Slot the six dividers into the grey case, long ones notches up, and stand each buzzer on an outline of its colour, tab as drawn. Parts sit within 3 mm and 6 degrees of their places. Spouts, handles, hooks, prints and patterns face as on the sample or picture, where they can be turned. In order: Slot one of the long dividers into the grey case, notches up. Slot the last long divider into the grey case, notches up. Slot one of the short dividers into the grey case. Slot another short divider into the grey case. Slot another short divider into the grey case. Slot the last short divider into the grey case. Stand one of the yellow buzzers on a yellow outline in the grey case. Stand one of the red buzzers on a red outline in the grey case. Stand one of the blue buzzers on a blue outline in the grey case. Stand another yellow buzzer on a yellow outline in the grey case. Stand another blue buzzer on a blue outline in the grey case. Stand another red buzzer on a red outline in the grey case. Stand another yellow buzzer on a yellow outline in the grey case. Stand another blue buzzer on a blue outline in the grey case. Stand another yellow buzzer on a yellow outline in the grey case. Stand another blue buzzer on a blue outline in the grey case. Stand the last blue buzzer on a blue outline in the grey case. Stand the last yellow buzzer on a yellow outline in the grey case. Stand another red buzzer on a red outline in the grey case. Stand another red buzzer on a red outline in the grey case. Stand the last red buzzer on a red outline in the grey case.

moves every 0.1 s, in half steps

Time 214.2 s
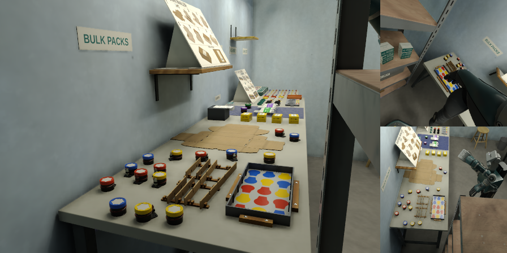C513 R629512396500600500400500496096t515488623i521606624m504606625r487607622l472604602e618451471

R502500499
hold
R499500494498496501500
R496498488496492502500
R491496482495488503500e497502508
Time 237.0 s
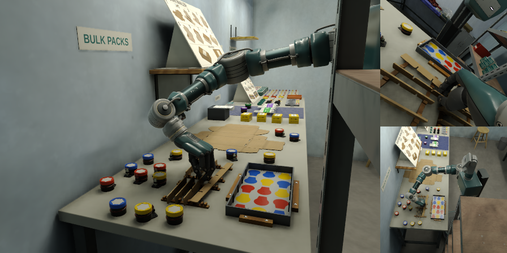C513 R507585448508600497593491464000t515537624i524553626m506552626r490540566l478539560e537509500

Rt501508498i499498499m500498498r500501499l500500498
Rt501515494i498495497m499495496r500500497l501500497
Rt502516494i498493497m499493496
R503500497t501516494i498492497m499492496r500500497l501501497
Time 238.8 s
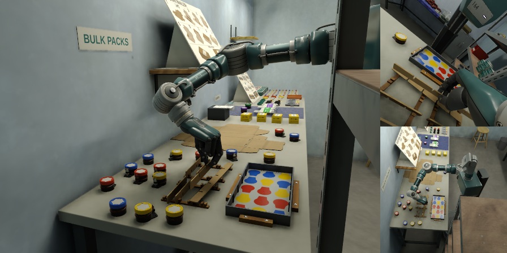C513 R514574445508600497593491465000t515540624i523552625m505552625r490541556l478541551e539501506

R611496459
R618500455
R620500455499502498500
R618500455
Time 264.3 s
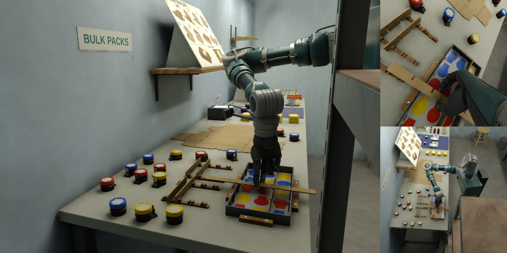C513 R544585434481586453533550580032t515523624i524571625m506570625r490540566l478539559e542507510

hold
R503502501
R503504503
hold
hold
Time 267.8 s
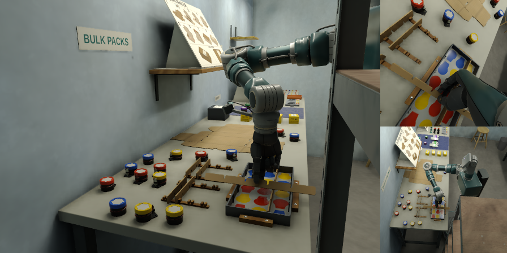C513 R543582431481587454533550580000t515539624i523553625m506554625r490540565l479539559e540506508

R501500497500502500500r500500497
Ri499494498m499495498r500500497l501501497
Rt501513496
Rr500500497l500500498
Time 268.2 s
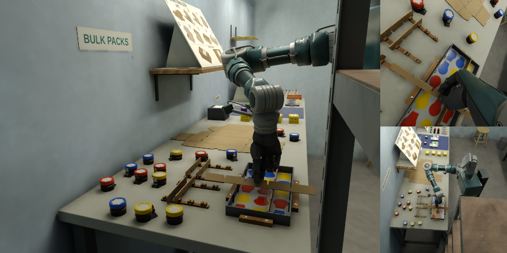C513 R543582431480586454534550580000t515540624i523553625m506554625r491540561l479540555e540506508

Rr500500497l500500498
hold
Rr499501498l500501498
hold
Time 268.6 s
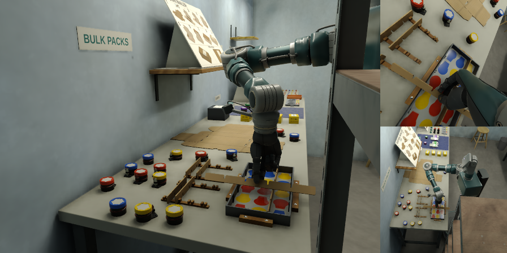C513 R543582431481586454534550580000t515540624i524553625m506554625r490540558l479540553e540506508

R503494497503500501500
R503488497506500499500r500501498l500501499
R500480496511500495500e487480482
R500478496516500493500e482476471
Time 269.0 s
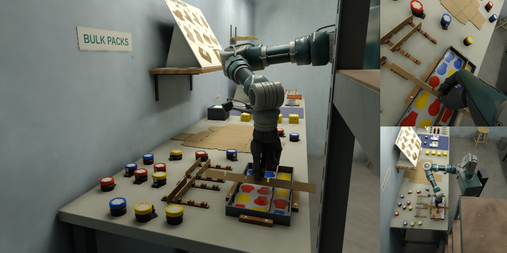C513 R543579431482589458535545582000t515540624i524553625m506554625r490541556l478541552e539504506

R499484494520500491500r500502499
R499492494525500491500
R499496494526500490500
R501498493526500490500
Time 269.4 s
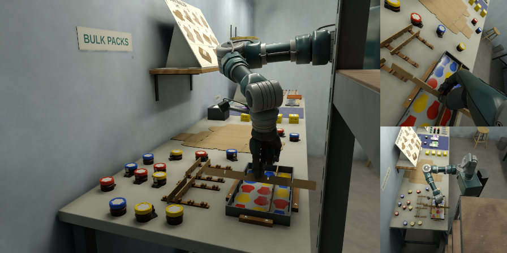C513 R543578431488595473537530588000t515540624i524553625m506554625r490543556l478542551e535501496

R501500493526500488500
R499500494526500488500
R499500494525500491500
R499500494525500491500
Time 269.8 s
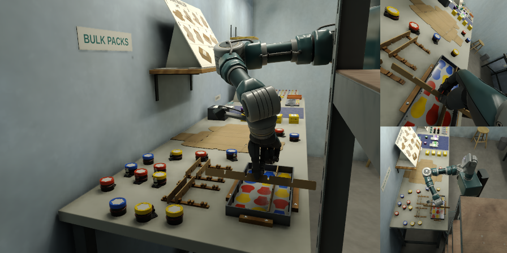C513 R543578431496600493538508592000t515540624i524553625m506554625r490543556l478542551e532501485

R501500493526500490500
R501500493526500490500
R501500493523500492500e494492448
R500500496520500491500
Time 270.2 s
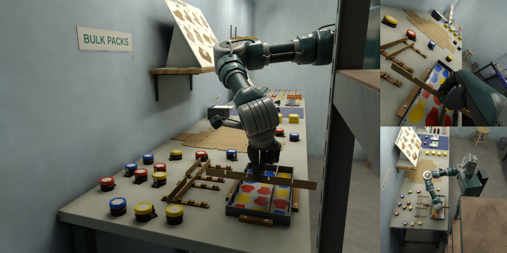C513 R543578430503599510538490592000t515540624i524553625m506554625r490543556l478542551e530502475

R500500496513500494500
R501500497507500497500
hold
hold
hold
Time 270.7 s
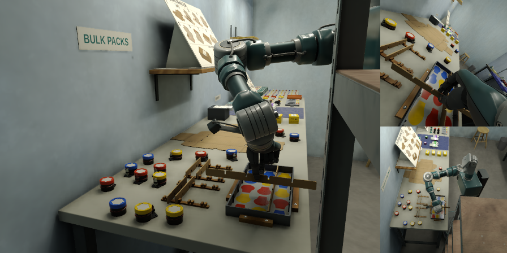C513 R543578430505599515538484591000t515540624i524553625m506554625r490543556l478542551e530502471

R502492499
R502484499500504500500
R501476502500518500500e499468507
R500474504500536500500e499458512
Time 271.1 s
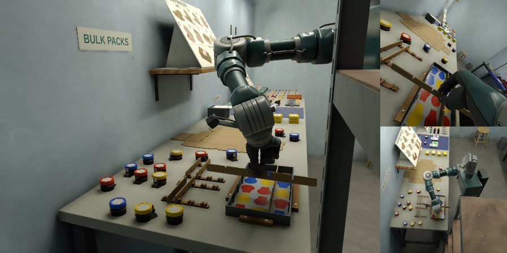C513 R543574431507599514546484588000t515540624i524553625m506554625r490543556l478542551e530499472

R501480506501558502500
R501492508500574500500
R500498509500584500500
R502500510500586500500e515522581
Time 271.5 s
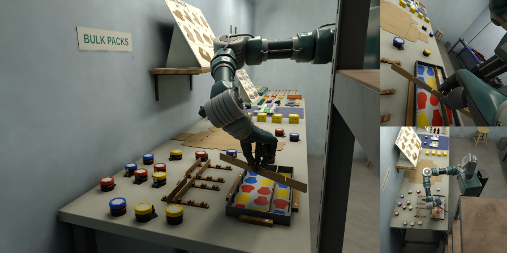C513 R543573432513599509584484551000t515540624i524553625m506554625r490543556l478542551e531497481

R504500509500586500500e520528583
R504500509500586500500e526522587
R502502510500584500500e532508591
R502504510500580500500
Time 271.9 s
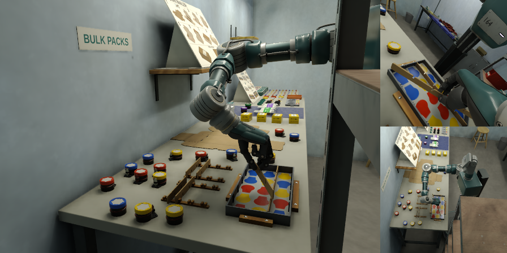C513 R543573434516599500599484493000t515540624i524553625m506554625r490543556l478542551e536501499

R503512507500566500500
R503522503500550500500
R503524501499528498500
R502518499498510501500
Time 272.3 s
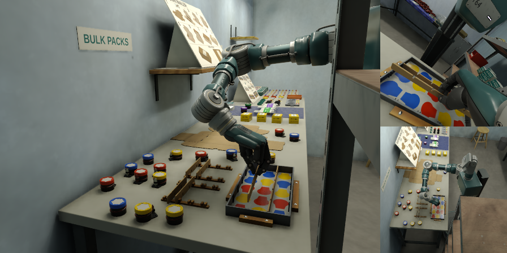C513 R543577435516599495591483463000t515540624i524553625m506554625r490543556l478542551e541503511

hold
hold
R502500499500500500500
hold
Rt502514495i498492497m500494497
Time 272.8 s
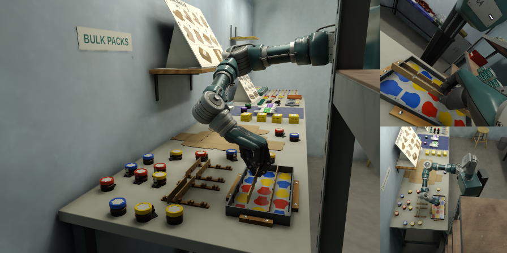C513 R543578435515599495592484463000t515540624i524553625m506554625r490543556l478542551e542504511

R501504497t502515494l500500499
R501508497t502516494i498491497m500493497
R501508497
R501508497500500500500
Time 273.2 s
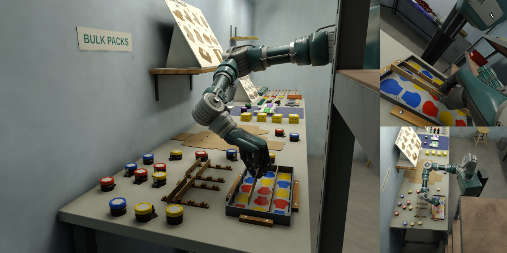C513 R543579435516599495591484463000t515540624i523553626m507553625r490543556l478542551e542505511

R501506497
R501504497
hold
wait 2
R502500499500502500500
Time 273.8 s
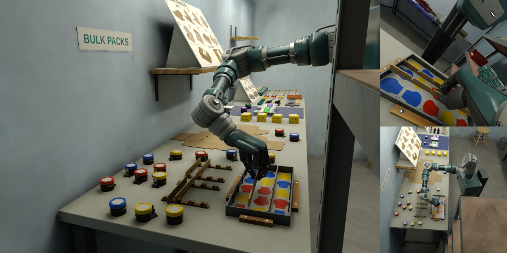C513 R543580435516599495591484463000t515540624i523552626m507553625r490543556l478542551e542505510

R504498498
R504498498503504501500
R503498497
hold
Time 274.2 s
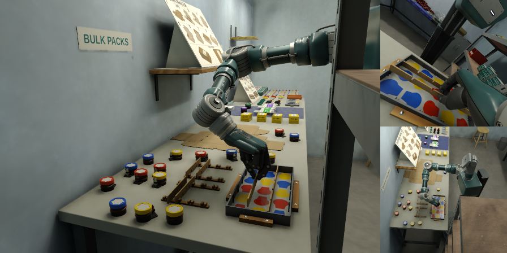C513 R543580435515599495591484461000t515540624i523552626m507553625r490543556l478542551e542505511

hold
hold
R501500497501502502500
hold
R502504499
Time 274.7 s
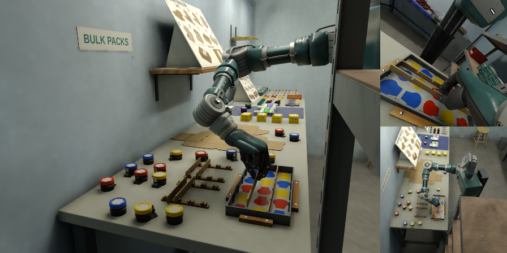C513 R543580435514599496590485460000t515540624i523552626m507553625r490543556l478542551e542505511

R502508499
R501510497
R501510497
R501512497
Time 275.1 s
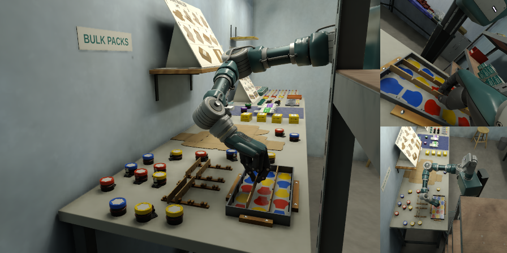C513 R543582435514599496590485460000t515540624i523552626m507553625r490543556l478542551e542506511

R504512498
R504512498
R502512499
R501512497
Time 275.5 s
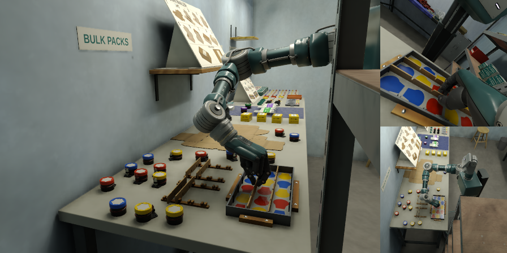C513 R543585435515599495590485460000t515540624i523552626m507553625r490543556l478542551e542507510

R501512497
R502510499
hold
R502500499
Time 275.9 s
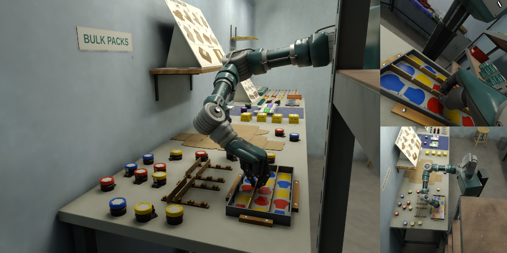C513 R543586434514599495590485460000t515540624i523552626m507553625r490543556l478542551e542508510

hold
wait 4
Rt502511496i499495498m499495498
R502500499500498500500t500503499i500499499m500499499
Rt500499500i500501500m500501500
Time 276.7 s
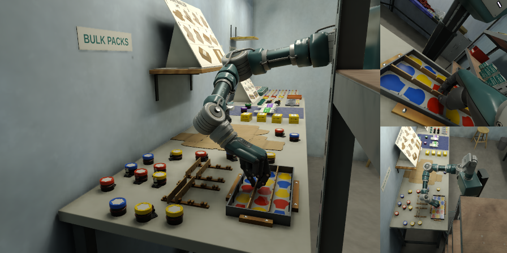C513 R543586435515599495591485460000t515539624i524553626m506554625r490543556l478542551e542508510

R501500497500500500500t500499500i500502500m500502500
Rt500498500i500502500m500502500
Rt500498500i500502500m500503500
R503492497t500495500i500506500m500505500r500499502l500499501
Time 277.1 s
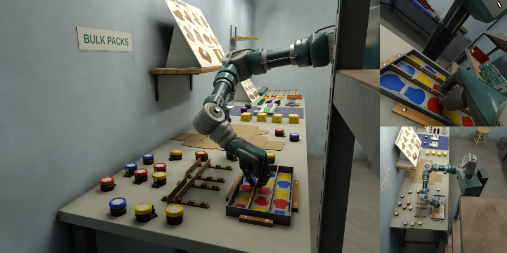C513 R543586435515599495591485460005t515537624i524555626m507557625r490543556l478542551e542508510

R502480499t500496500r500497503l501498505
R494460507r500499505l500499504
R481450517501500502500r500499504l501498504
R458458539r500501505l501499504
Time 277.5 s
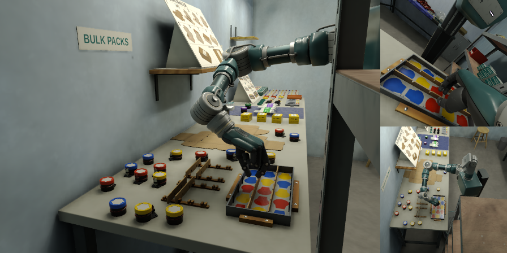C513 R540578437514599496591486461012t515533624i524560626m506560625r490541561l478539555e542504512

R435476565502498504500r500499505l501499504
R417492584502498505500r500499504l500501503
R409498589502498505500r500499503l500500502
R409500589502496504500l500500501
